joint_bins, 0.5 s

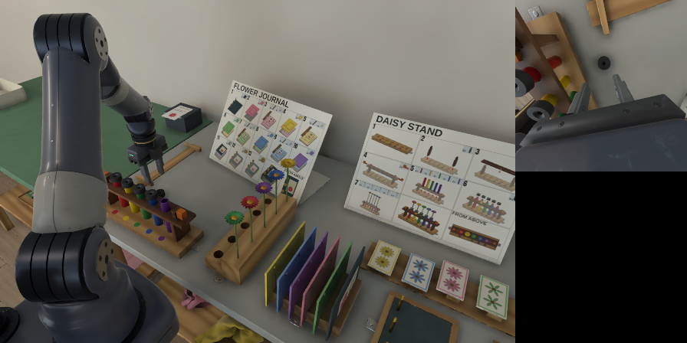R joints -36 50 80 0 50 126, 462 291 99, 0 -1 -100, 100 1 0, 44. Torso joints 548. Base. Camera -59 -439 727, 67 44 -60, 54 -84 -2

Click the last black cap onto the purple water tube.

127 153 115 128 116 131 103 128 128 128 128
